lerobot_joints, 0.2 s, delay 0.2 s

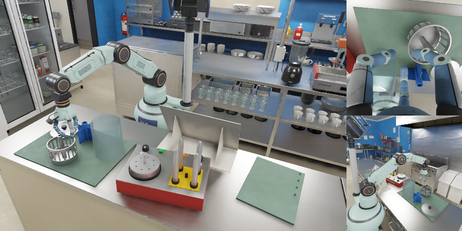R joints 11 43 58 1 75 104, 626 -113 189, 0 1 -100, -43 -90 -1, 40, tips 0 -28 147, 24 14 146, -24 14 147. Torso joints 318. Base. Camera 1300 698 852, -79 -34 -50, -41 91 3
{"j1.pos": 10.5, "j2.pos": 43.3, "j3.pos": 57.8, "j4.pos": 1.3, "j5.pos": 74.9, "j6.pos": 104.5, "grip.pos": 28, "thumb_x.pos": 0.0, "thumb_y.pos": -27.7, "thumb_z.pos": 146.8, "index_x.pos": 24.3, "index_y.pos": 13.7, "index_z.pos": 146.3, "middle_x.pos": -24.4, "middle_y.pos": 13.8, "middle_z.pos": 146.5, "t1.pos": 317.5, "forward.pos": 0.0, "left.pos": 0.0, "turn_left.pos": 0.0}

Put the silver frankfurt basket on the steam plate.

{"j1.pos": 16.6, "j2.pos": 46.8, "j3.pos": 52.5, "j4.pos": 1.4, "j5.pos": 76.7, "j6.pos": 100.1, "grip.pos": 28, "thumb_x.pos": 0.0, "thumb_y.pos": -27.5, "thumb_z.pos": 146.8, "index_x.pos": 24.8, "index_y.pos": 14.0, "index_z.pos": 146.3, "middle_x.pos": -24.6, "middle_y.pos": 13.8, "middle_z.pos": 146.5, "t1.pos": 317.6, "forward.pos": 0.0, "left.pos": 0.0, "turn_left.pos": 0.0}
